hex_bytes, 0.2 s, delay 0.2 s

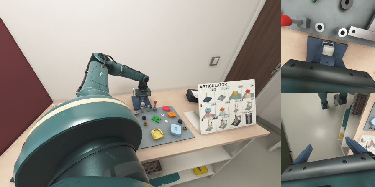R 386 141 -36, 0 100 0, -50 0 86, 110. L 15 464 593, -1 100 0, -98 -1 -19, 33. Base. Head 60 32. Camera 513, 0 53 85, 100 0 0

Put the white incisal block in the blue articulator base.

8008008008008008000008047F284181D8077FFCA8800800800800800
